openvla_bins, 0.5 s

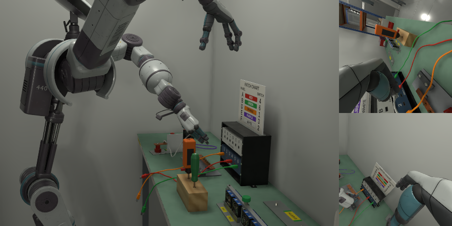R 181 -249 1342, -2 98 19, 86 -8 50, 119, tips 21 -14 152, 30 130 154, 6 130 155. L 152 125 1631, 62 69 37, -27 -25 93, 0, tips 5 -61 146, 28 -51 147, 9 -57 78. Base. Camera 1470, 2 -98 -19

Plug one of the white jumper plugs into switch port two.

128 128 128 128 128 128 255 128 128 128 128 128 128 128 128 128 156 161 153 130 154 136 0 126 147 138 124 110 138 128 129 140 128 128 128
